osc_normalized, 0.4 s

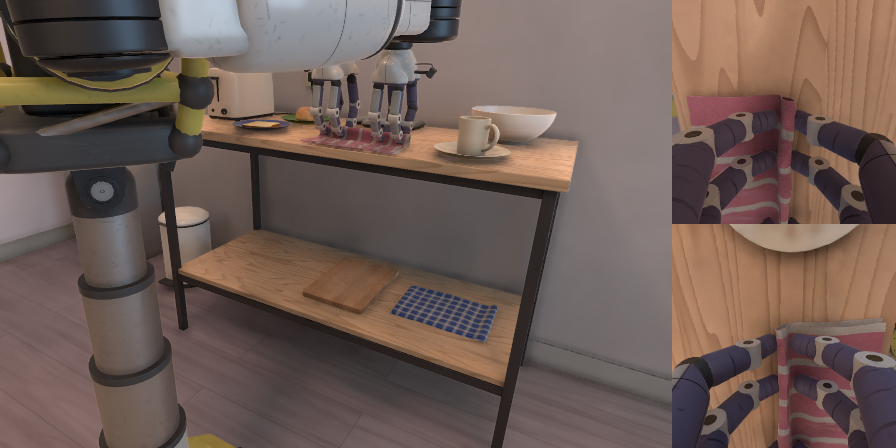R 775 228 932, 8 7 -99, -84 -53 -11, 13, tips 30 -18 233, 29 20 232, -29 25 232, -29 -16 232. L 673 390 933, 9 5 -99, 84 53 10, 13, tips 29 19 233, 29 -20 232, -29 -24 232, -29 15 232. Camera 6 -818 1140, 45 82 -36, 88 -48 3

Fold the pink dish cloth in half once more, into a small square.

[0.086, 0.048, 0.030, 0.025, -0.059, -0.008, 0.44, 0.000, -0.058, 0.001, 0.000, 0.033, 0.004, 0.000, 0.023, 0.006, 0.000, -0.037, -0.001, 0.090, 0.048, 0.024, 0.039, -0.067, -0.001, 0.45, 0.000, 0.046, 0.002, 0.000, -0.035, 0.002, 0.000, -0.025, 0.004, 0.000, 0.039, 0.003]
